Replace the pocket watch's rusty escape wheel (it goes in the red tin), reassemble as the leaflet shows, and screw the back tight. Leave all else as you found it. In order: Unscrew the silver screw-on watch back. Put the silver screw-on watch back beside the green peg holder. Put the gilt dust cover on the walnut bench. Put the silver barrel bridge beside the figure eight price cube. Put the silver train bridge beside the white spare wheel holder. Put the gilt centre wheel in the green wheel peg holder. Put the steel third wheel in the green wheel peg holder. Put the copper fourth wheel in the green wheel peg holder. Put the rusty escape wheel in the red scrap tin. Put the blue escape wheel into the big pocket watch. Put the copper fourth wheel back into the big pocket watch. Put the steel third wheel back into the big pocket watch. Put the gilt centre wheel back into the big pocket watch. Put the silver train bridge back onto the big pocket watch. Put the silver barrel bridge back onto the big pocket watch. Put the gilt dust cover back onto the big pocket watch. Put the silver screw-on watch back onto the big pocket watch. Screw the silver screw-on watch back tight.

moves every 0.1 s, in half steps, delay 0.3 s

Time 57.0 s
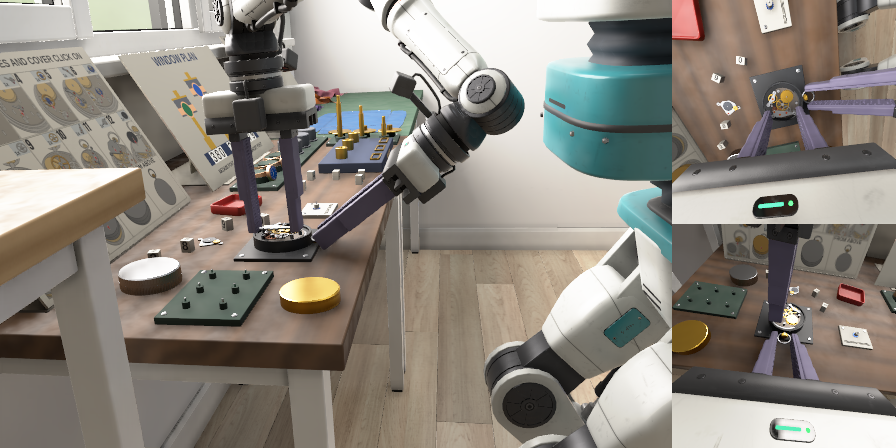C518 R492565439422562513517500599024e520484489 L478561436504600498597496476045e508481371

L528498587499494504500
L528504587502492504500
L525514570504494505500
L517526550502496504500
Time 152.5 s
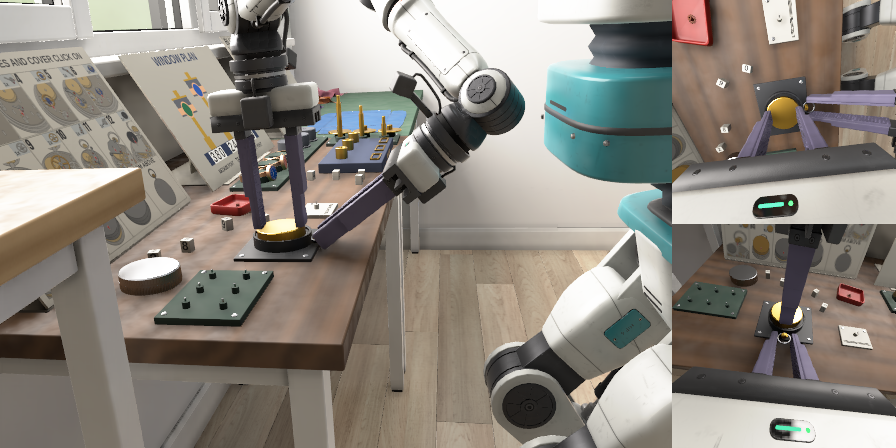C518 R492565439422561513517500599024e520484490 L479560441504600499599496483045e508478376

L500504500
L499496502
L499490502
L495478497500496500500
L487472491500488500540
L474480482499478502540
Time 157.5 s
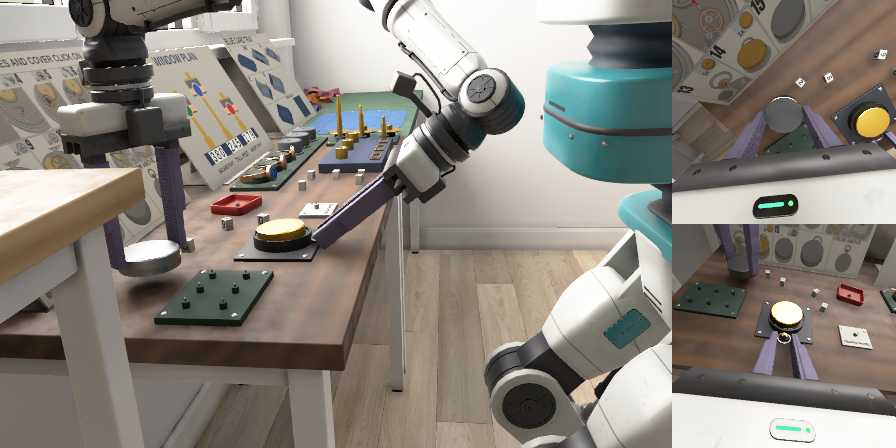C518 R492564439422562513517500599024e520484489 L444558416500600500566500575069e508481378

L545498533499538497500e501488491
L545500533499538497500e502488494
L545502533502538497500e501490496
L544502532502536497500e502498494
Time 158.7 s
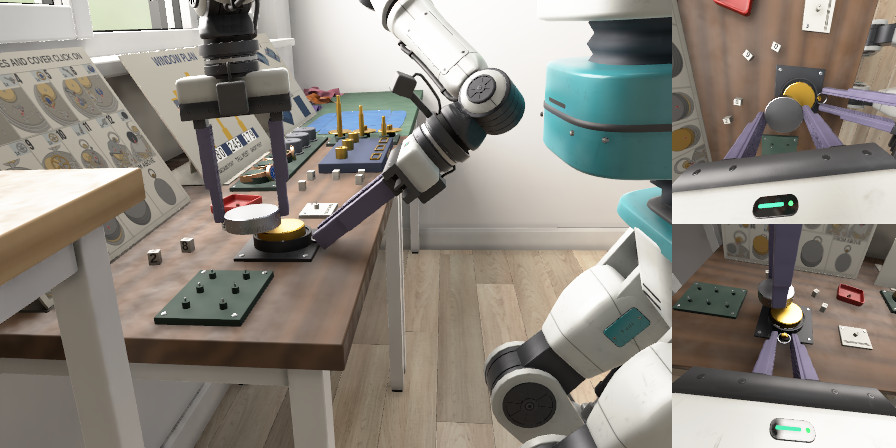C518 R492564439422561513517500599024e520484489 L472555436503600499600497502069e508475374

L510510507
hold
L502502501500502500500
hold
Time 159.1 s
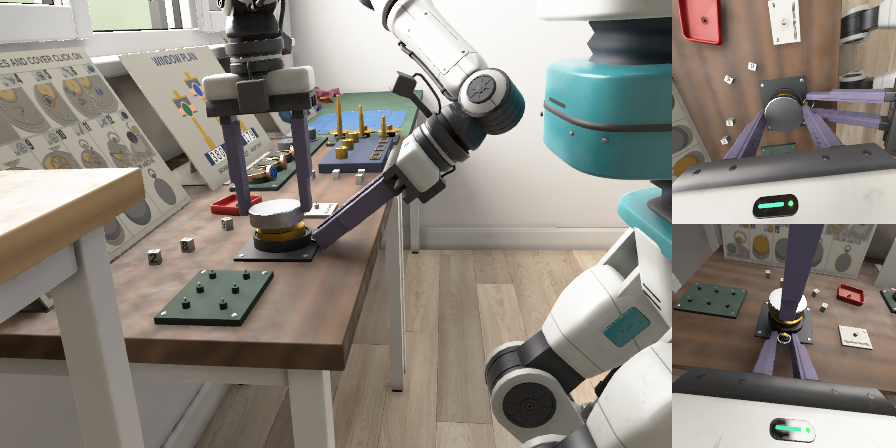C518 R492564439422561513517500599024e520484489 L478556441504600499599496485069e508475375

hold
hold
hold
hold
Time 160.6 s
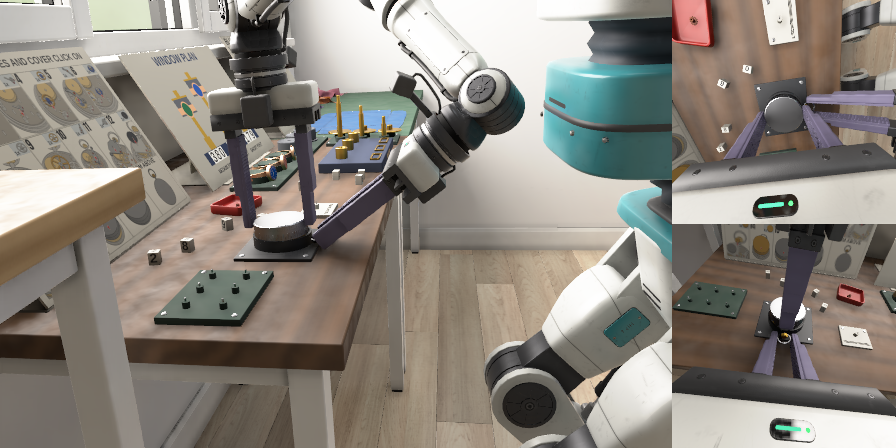C518 R492564439422561513517500599024e520484489 L479560441504600499598496483069e508478375

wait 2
L500502500501542498500
L500502500503586499500
L500502500504604498500
L500502500504604498500
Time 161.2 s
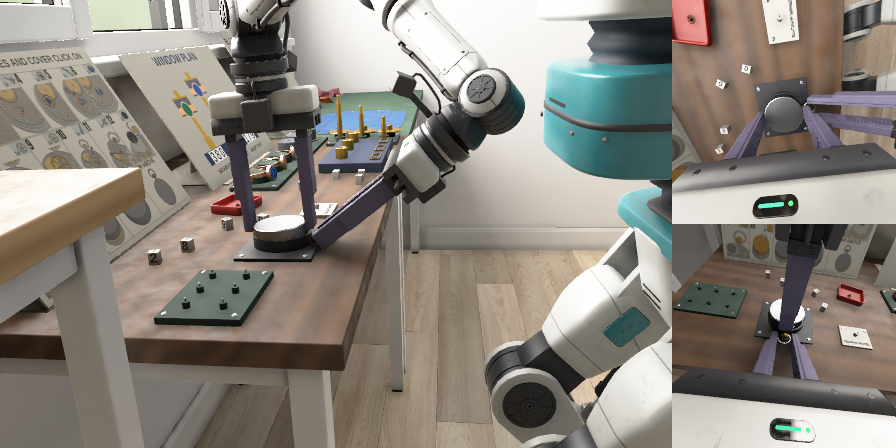C518 R492564439422561513517500599024e520484489 L479561441504600499598496483069e508478375

L500502500506604499500
L500502500504604498500e501500498
L500502500504604498500
L500502500503604499500
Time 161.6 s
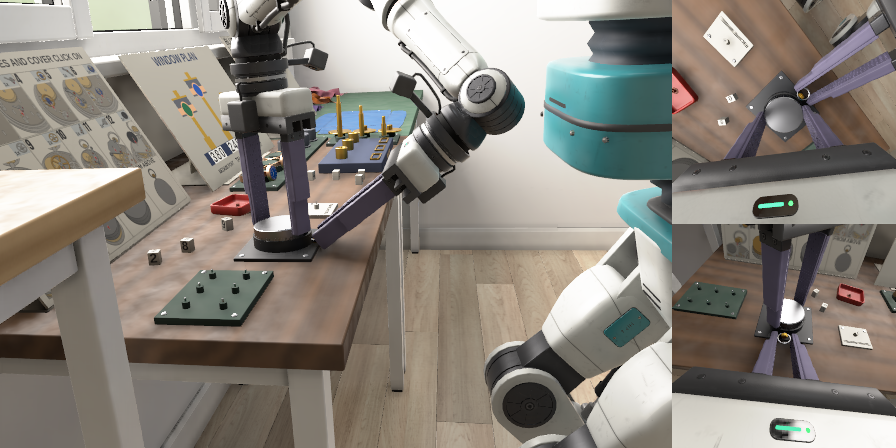C518 R492564439422561513517500599024e520484489 L479561441504600499564496423069e508480375

L500502500504604501500
L500502500506604499500
L500502500504604498500
L500502500503596499500
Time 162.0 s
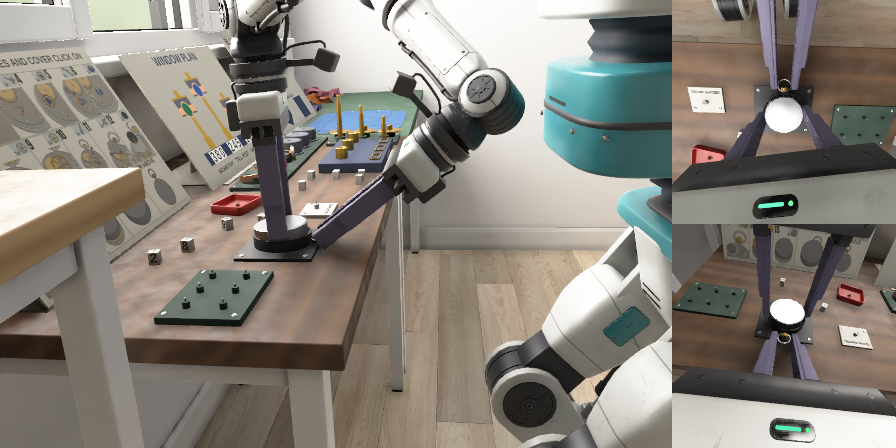C518 R492564439422561513517500599024e520483489 L479561441504600499490499400069e508481375

L500502500503560499500
L500502500500522500510
L500502500500504500508
hold
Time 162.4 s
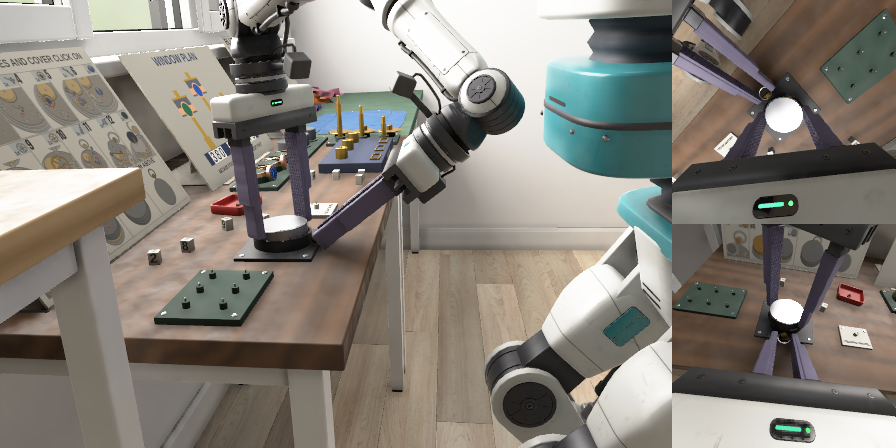C518 R492564439422561513517500599024e520483489 L479561441504600499424502435069e508482375

hold
hold
hold
L499500502500492500500
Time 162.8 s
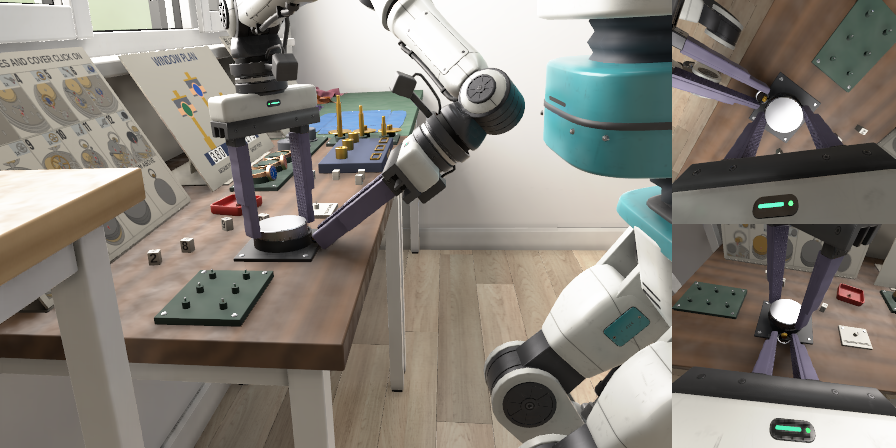C518 R492564439422561513517500599024e520483489 L479561441504600499418503443069e508482375

L499500502497454501500
L500500500496412502500e499488504
L500500500496394502500
L500498500497390501500
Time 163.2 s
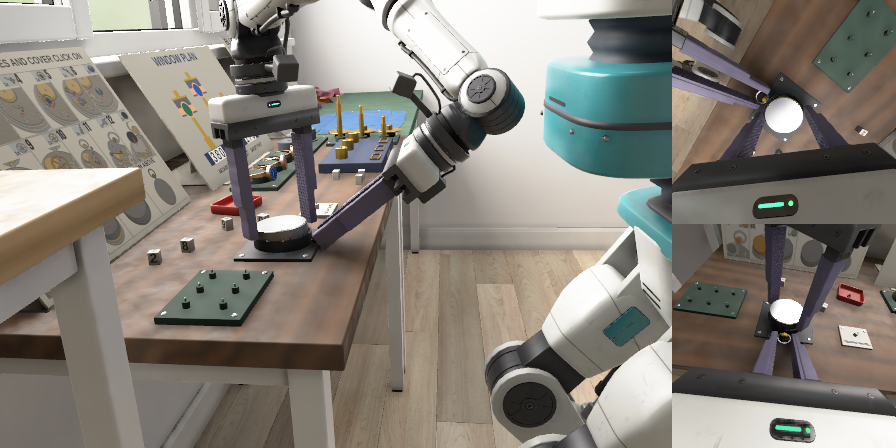C518 R492564439422561513517500599024e520483489 L479562441504600499420503441077e508482375

L500500500496390499500
L500500500494390501500
L500500500494390501500
L498500499496390502500
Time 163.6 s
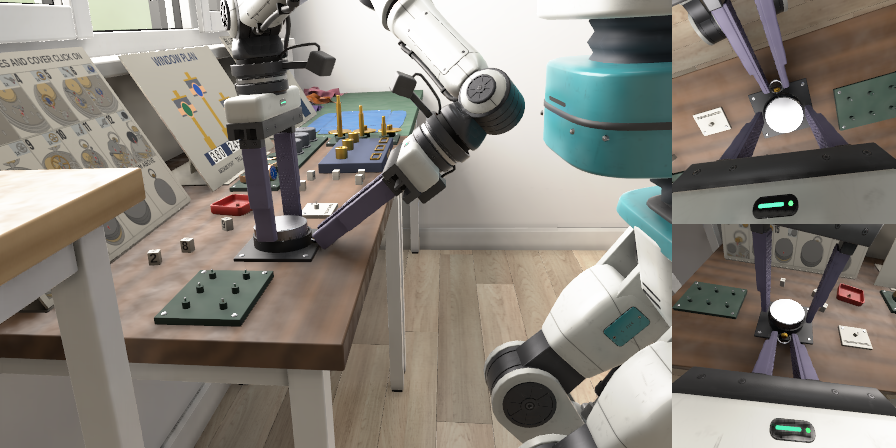C518 R492564439422561513517500599024e520483489 L479562441504600499480500402077e508481375

L500500500496390502500
L500500500496390502500
L500500500497390501500e500488500
L500500500496390499500
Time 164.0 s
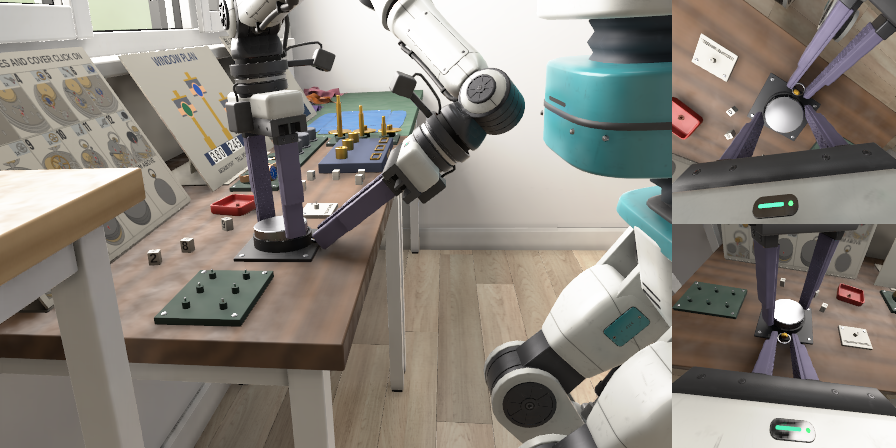C518 R492564439422561513517500599024e520483489 L479562441504600499559496419077e508480375

L500500500494390501500
L500502500494390501500
L498500499496390502500
L500500500496390502500
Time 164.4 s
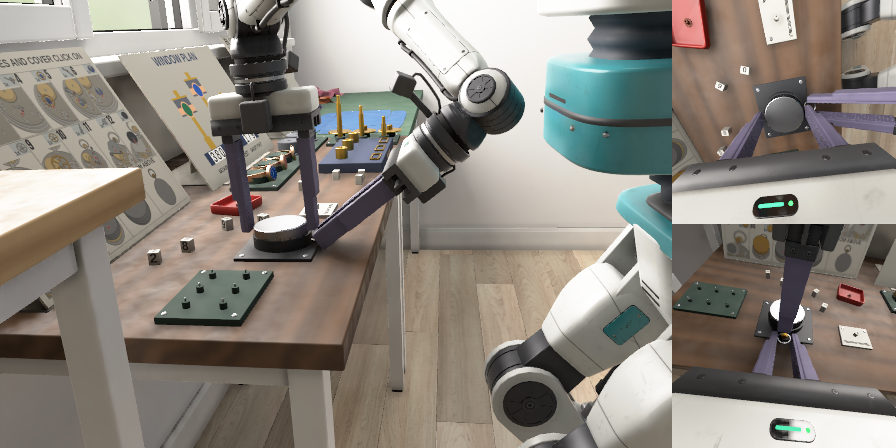C518 R492564439422562513517500599024e520483489 L479562441504600499599495490077e508478376

L500500500496390502500
L500500500494390501500e501486506
L500500500494390501500
L500498500496392502500
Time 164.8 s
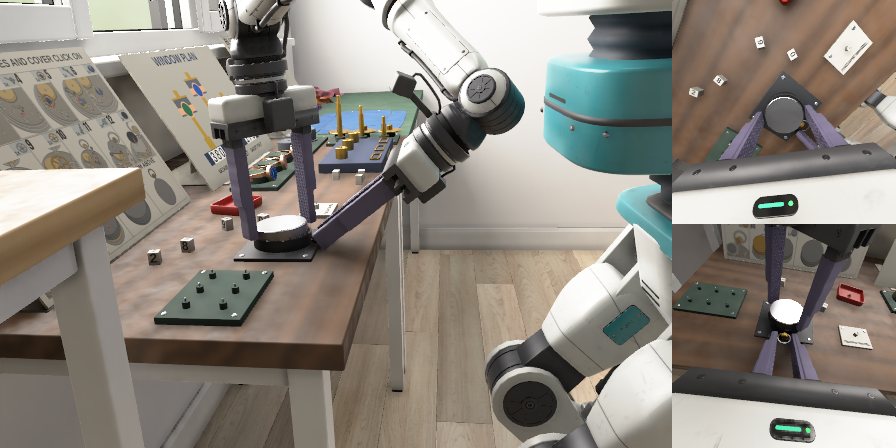C518 R492564439422562513517500599024e520483489 L479562441504600499574498567077e508477376

L500498500496392502500
L500500500494390501500
L500502500496390499500
L500500500497390501500
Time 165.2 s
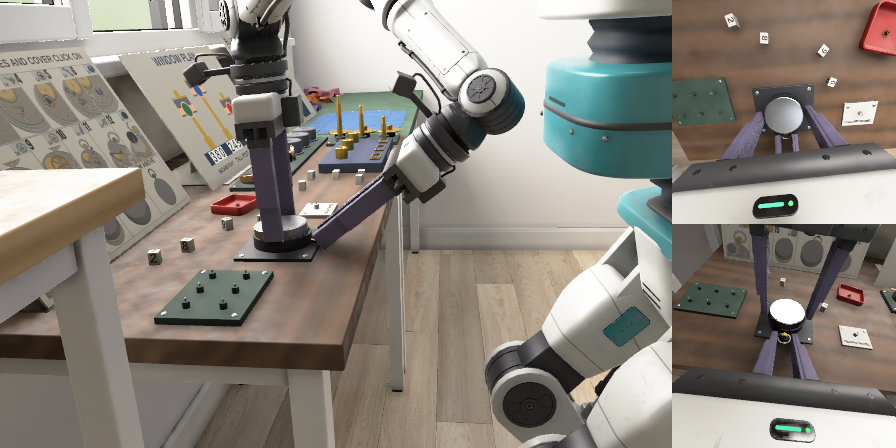C518 R492564439422562513517500599024e520483489 L479562441504600499501501600077e508475377

L500500500496390502500e501482506
L500500500494390501500
L502500501494390501500
L500500500496398499500
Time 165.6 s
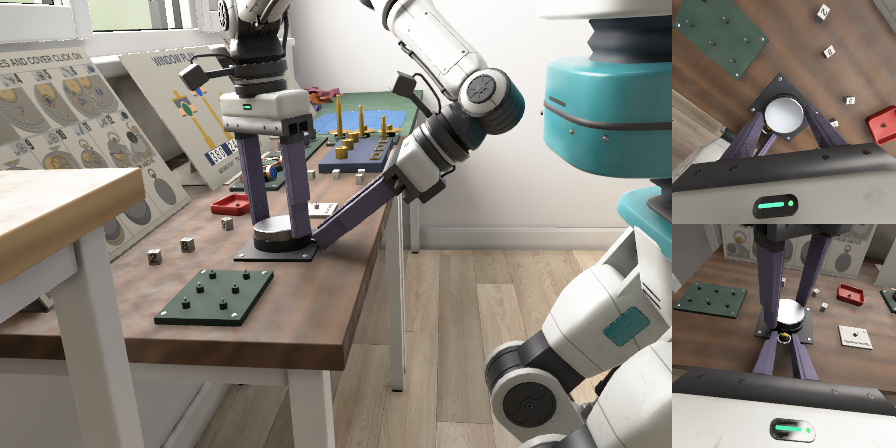C518 R492564439422561513517500599024e520483489 L479562441504600499426504567077e508473377

L500500500497436501500
hold
L500500500500498500500
hold
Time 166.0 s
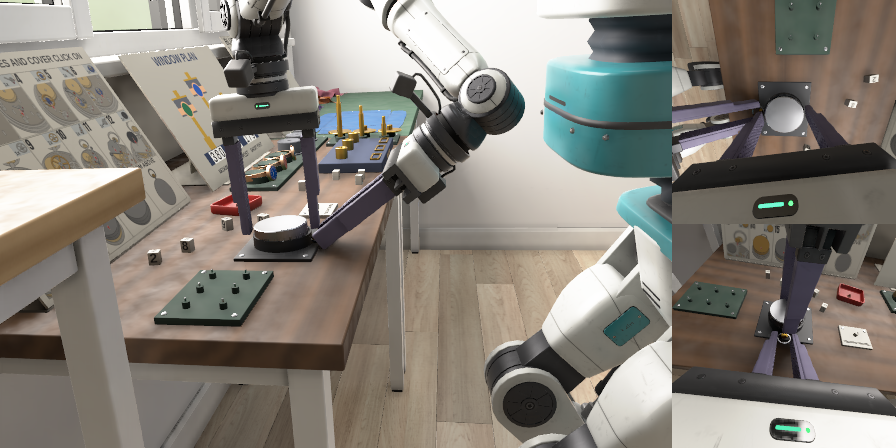C518 R492564439422562513517500599024e520483489 L479562441504600499400504493077e508470379

L500500500500500500483
hold
hold
hold
hold
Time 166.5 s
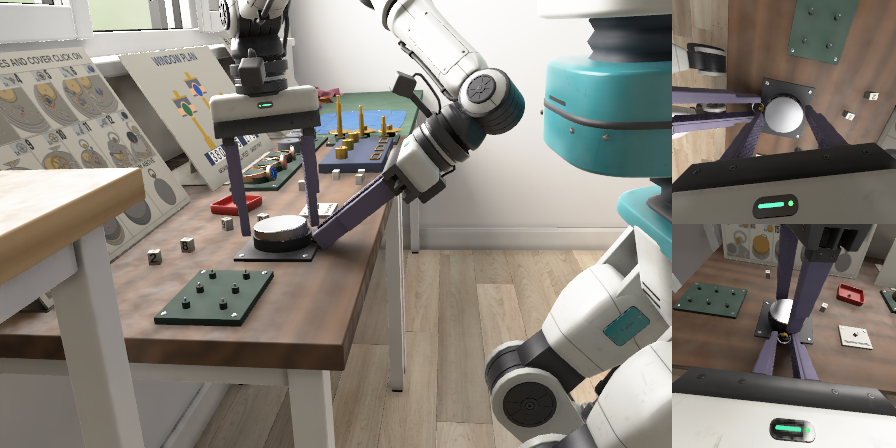C518 R492564439422562513517500599024e520483489 L479562441504600499402504483077e508469379

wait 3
L500500500503546499500
L500500500504594498500
L500500500504610498500
L500500500506608499500
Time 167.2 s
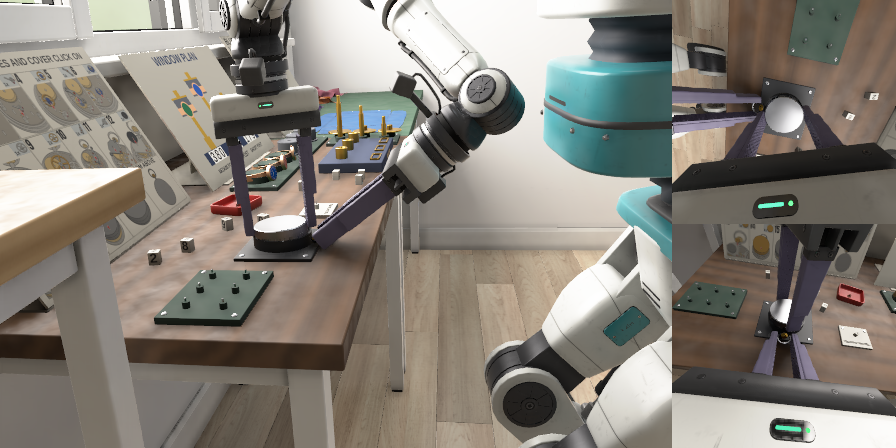C518 R492564439422561513517500599024e520483489 L479562441504600499402504483069e508469379

L500500500506608499500
L500500500504610498500
L500500500504610498500
L500500500506610499500
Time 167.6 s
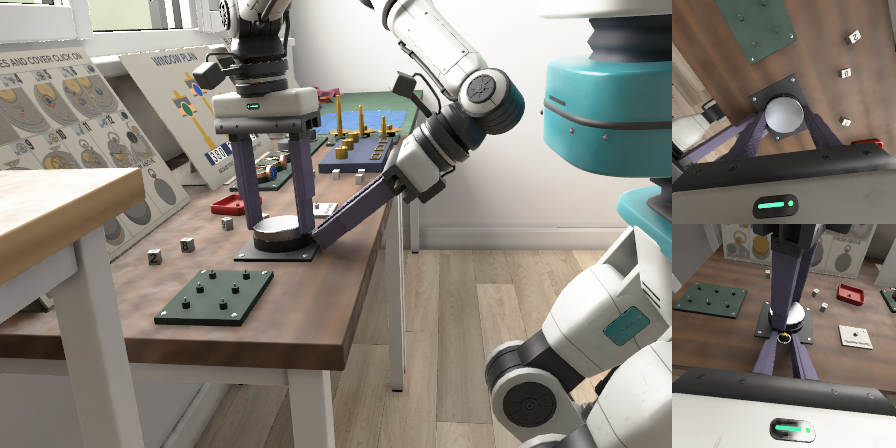C518 R492564439422561513517500599024e520483489 L479562441504600499417504555069e508472377

L500500500506610499500
L500500500504610498500e501502498
L500500500504610498500
L500500500506610499500
